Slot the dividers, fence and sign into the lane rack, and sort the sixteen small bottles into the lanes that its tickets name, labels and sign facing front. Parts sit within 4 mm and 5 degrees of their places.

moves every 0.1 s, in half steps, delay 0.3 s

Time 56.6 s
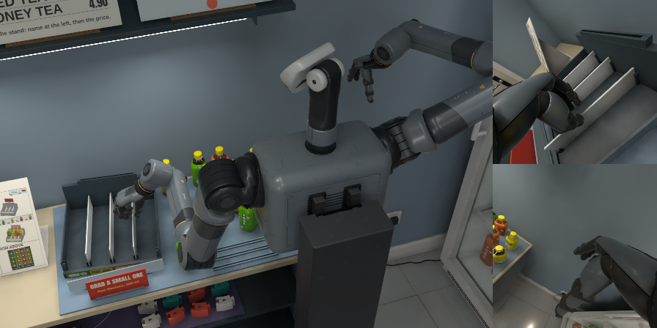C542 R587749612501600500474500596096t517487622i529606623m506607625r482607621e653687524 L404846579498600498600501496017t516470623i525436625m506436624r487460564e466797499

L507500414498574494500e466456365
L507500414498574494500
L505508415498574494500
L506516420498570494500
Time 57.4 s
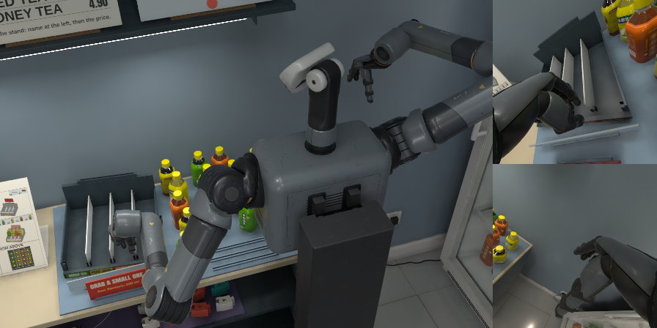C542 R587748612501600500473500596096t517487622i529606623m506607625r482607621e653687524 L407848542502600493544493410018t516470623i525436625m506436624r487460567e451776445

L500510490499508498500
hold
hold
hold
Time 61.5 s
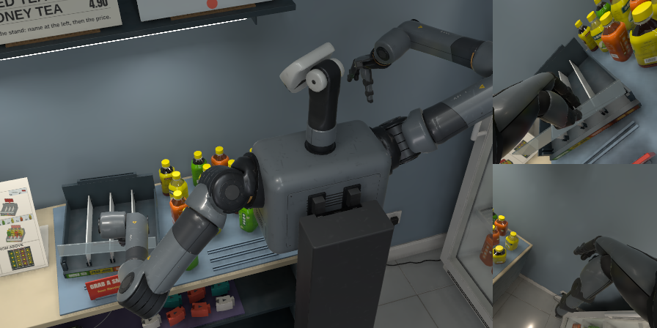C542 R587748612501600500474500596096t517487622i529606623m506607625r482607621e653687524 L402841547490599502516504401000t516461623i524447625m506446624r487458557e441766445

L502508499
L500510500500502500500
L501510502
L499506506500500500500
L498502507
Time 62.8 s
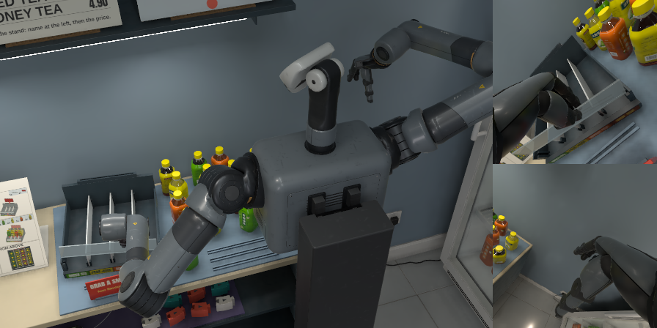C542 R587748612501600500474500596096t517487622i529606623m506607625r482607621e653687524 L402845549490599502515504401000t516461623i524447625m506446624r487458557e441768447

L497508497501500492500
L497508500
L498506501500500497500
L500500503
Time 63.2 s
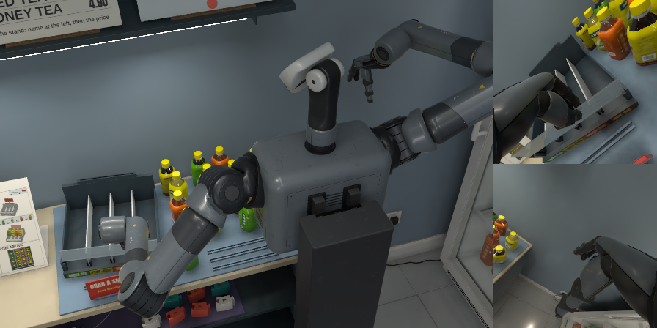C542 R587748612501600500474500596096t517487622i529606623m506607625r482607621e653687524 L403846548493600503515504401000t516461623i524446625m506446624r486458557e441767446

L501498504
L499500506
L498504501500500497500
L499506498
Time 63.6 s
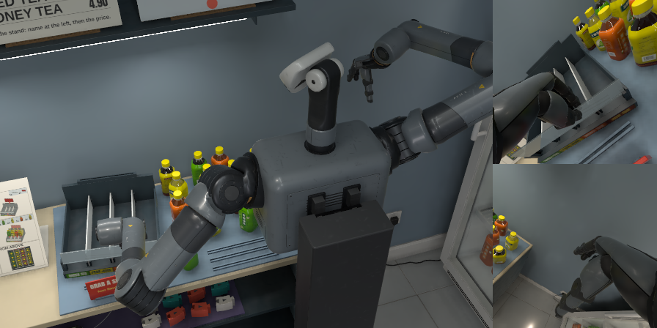C542 R587748612501600500474500596096t517487622i529606623m506607625r482607621e653687524 L402847548496600504516504401000t516461623i524446624m506446624r486457556e440767447

L497508497500500497500
L499508498
L499510498
L502512499
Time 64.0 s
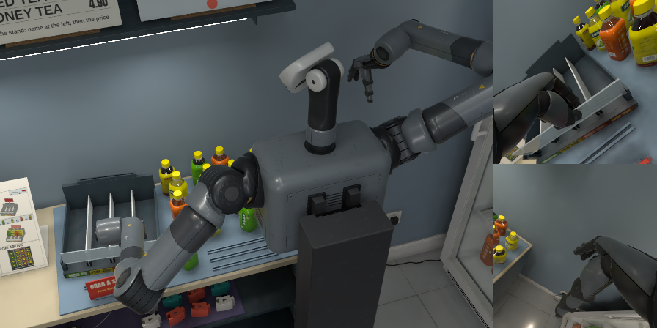C542 R587748612501600500474500596096t517487622i529606623m506607625r482607621e653687524 L402848548497600504516504401000t516461623i524446624m506446624r486457556e439767448

L500512500
L499510498
L499510498
L502510499
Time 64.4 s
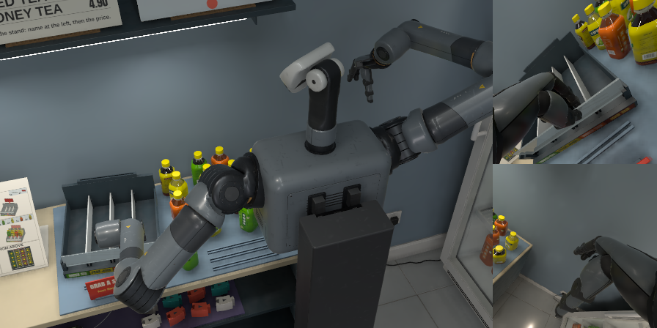C542 R587748612501600500474500596096t517487622i529606623m506607625r482607621e653687524 L402850548498600504516504401000t516461623i524446624m506446624r486457556e439767449

L502512499
L500512500
L499512498500500497500
L499510498
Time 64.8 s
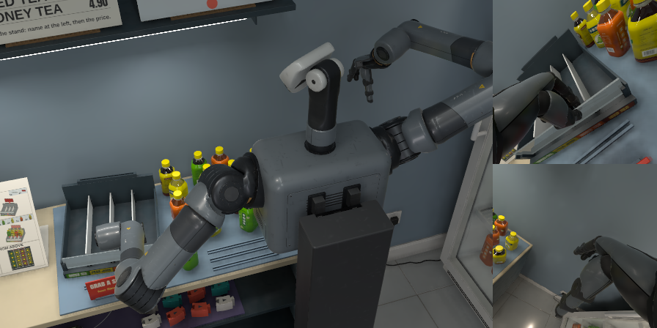C542 R587749612501600500474500596096t517487622i529606623m506607625r482607621e653687524 L402853548498600504516504401000t516461623i524446624m506446624r486457556e439768450

L499506498500500500500
hold
hold
L502502499t504481492i499513495m500509496
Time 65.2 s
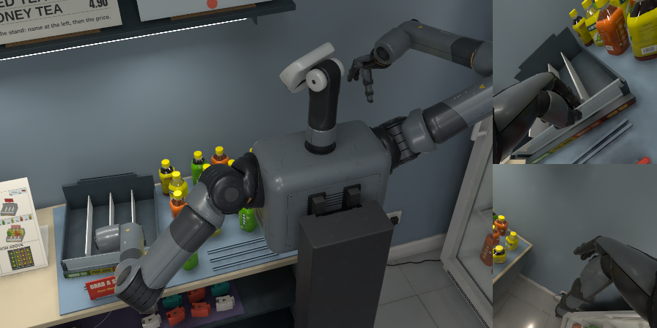C542 R587748612501600500474500596096t517487622i529606623m506607625r482607621e653687524 L402855548499600504516504401000t516461623i524446624m506446624r486457556e439769451

Lt501493498i500504499m500503499
Lt500501500i500499500m500499500
L502498499t500501500
L500486500499500498500t500502499i500499499m500499499
L499470498t500502500i500498500m500498500
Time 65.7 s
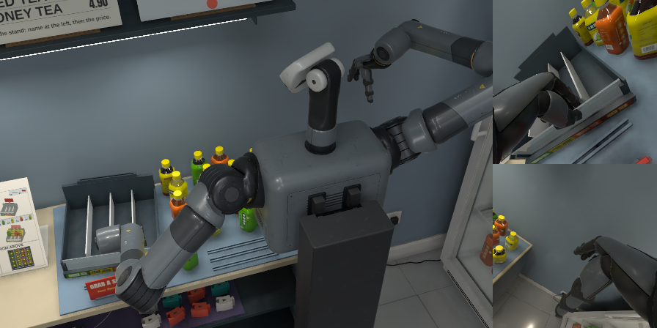C542 R587748612501600500474500596096t517487622i529606623m506607625r482607621e653687524 L402855548498600504516504401000t516461623i524445625m506445625r486457556e439769451

L499448493497500500500t500506500i501494500m500494500r500501502
L499438480494498499500t500507501i501492500m500493500r500501505
L495450450493494498500r500501505
L492472421493490498500t501503500i500497500r500501505
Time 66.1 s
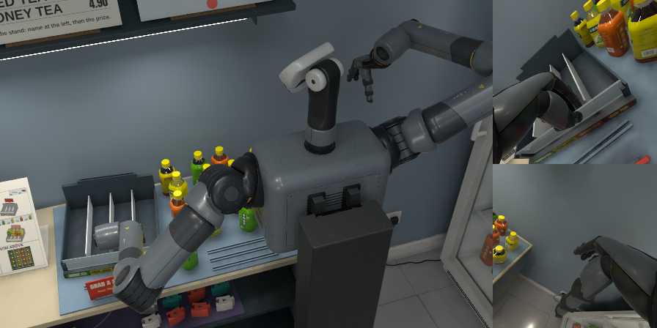C542 R587749612501600500474500596096t517487622i529606623m506607625r482607621e653687524 L402851548499600503516503401005t516464623i524443625m506443625r486457556e438767450

L491490404494488499500r500501505
L491500401496486498500r500501504
L493504423496490498500r500501503
L495504453496494498500
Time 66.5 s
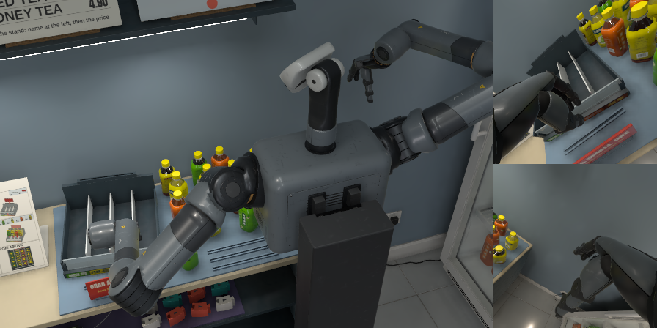C542 R587749612501600500474500596096t517487622i529606623m506607625r482607621e653687524 L400842535500600499521499402018t517470623i525436625m506436624r487459563e439758441

L496504480
hold
hold
hold
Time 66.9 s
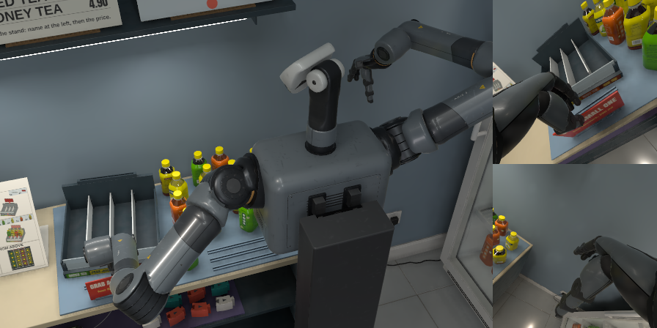C542 R587748612501600500474500596096t517487622i529606623m506607625r482607621e653687524 L399842520501600496528496404018t517470623i525436625m506436624r487460566e444752432

L500522500t500499500i500502500m500503500
L501542502501500502500t500497500i500505500m500505500
L500538503m500505500
L498524501t500497501i500505500m500505500
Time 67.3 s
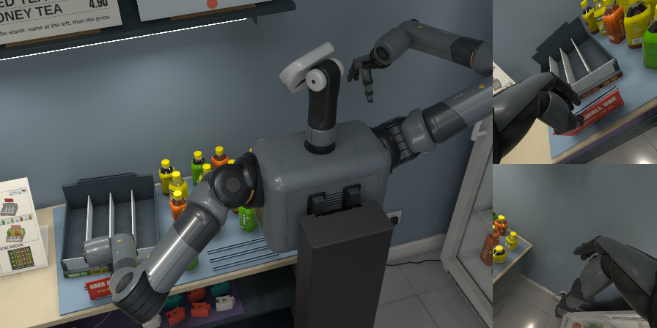C542 R587748612501600500474500596096t517487622i529606623m506607625r482607621e653687524 L399844520501600496527496404017t517470623i525436625m506437624r487460566e444752433

L500512500t500497501i500505500m500505500
Lt500496500i500505500m500505500
L500500500t500494500i499505500m500505500
Lt500494500i500505500m500504500
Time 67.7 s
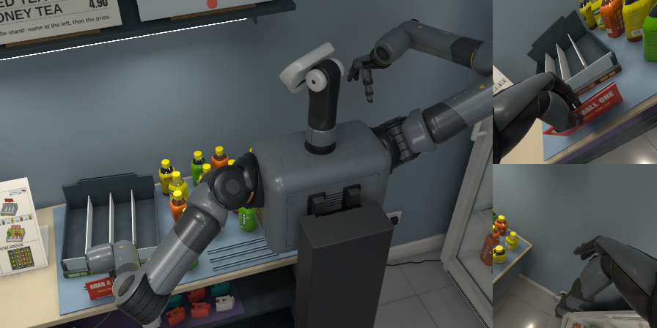C542 R587748612501600500474500596096t517487622i529606623m506607625r482607621e653687524 L399850521501600496528496404007t517467624i524442625m506443625r487460566e444756434

Lt500495499i500502499m500503499
L500498500t502485494i499507497m500507496r500500498
L500496500t503475488i499511494m500512492r500500497
L500490500t503473487i499513494m500513492r500500497
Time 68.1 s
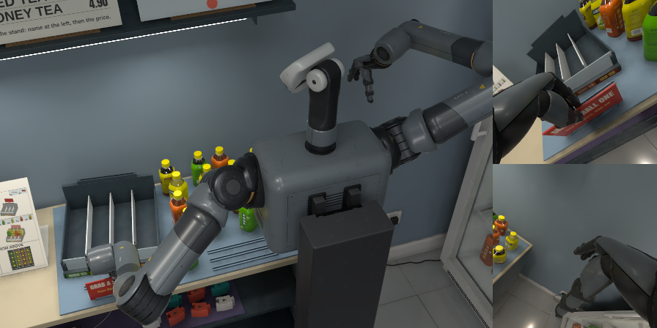C542 R587748612501600500474500596096t517487622i529606623m506607625r482607621e653687524 L399850521500600496528496404001t517464625i524446625m506447626r487460566e444756435

L500482500t504473488i499514494m500514492r500500497
L499470506r500500497
L496446529501500502500r500500497
L489420559501502502500r500500497
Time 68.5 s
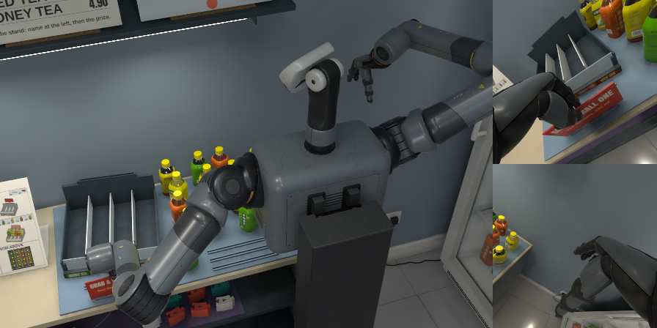C542 R587748612501600500474500596096t517487622i529606623m506607625r482607621e653687524 L399848521500600496527496404000t517462623i524447624m506447624r487460563e444755434

L481406591501504502500
L478400614503506503500r500499498
L477400626503506503500
L475402627503506503500
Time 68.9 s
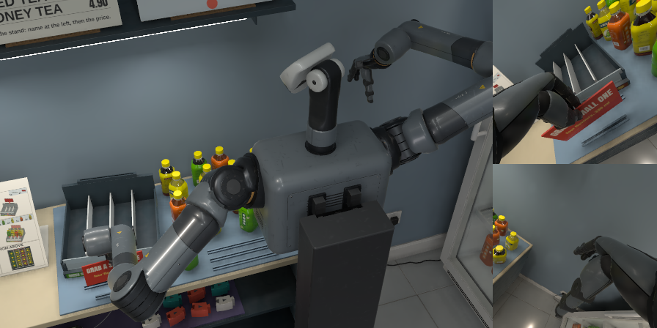C542 R587748612501600500474500596096t517487622i529606623m506607625r482607621e653687524 L397836529500600497527497404000t517462623i524447625m506448624r487460559e442753435

L475418627504506505500r500499499
L477438626504508505500
L477464626504506505500
L475486627504506505500r500499499
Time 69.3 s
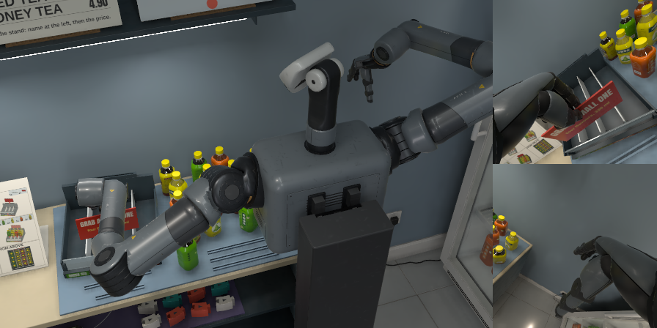C542 R587748612501600500474500596096t517487622i529606623m506607625r482607621e653687524 L392815557497600499522500402000t517462623i524447625m506448624r487459558e429751449

L473498628504506505500
L475500627505506503500
L477504620505506503500
L481504609504506505500
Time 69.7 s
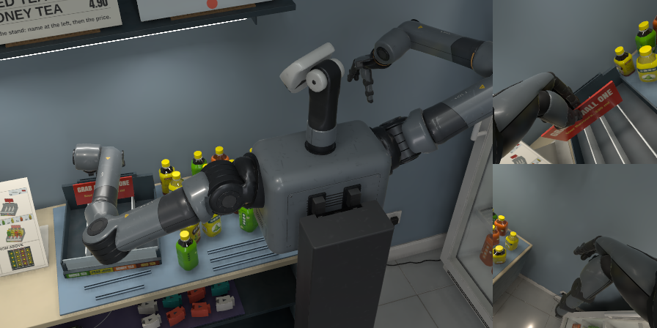C542 R587748612501600500474500596096t517487622i529606623m506607625r482607621e653687524 L385809588494600501517502401000t517461623i524447625m506448624r486457557e419754479

L490504579
L495504548503504503500
L498504520
hold
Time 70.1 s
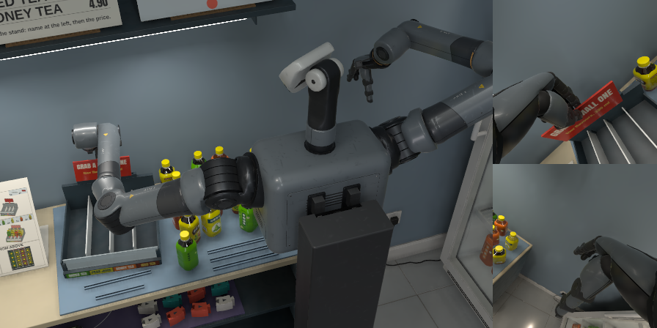C542 R587749612501600500474500596096t517487622i529606623m506607625r482607621e653687524 L381809609493600504513504401000t517461623i524447625m506448624r486457556e421757499

hold
L502502499
L501502502
hold
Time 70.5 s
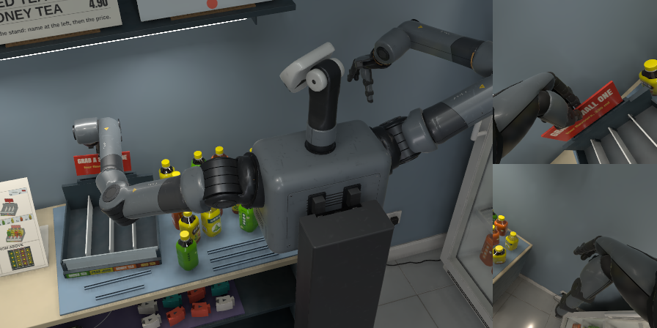C542 R587748612501600500474500596096t517487622i529606623m506607625r482607621e653687524 L380809613492600504512505401000t517461623i524447625m506448624r486457556e422758506

L501504504
L499510508497504500500
L499514508496506501500
L501510507496504501500
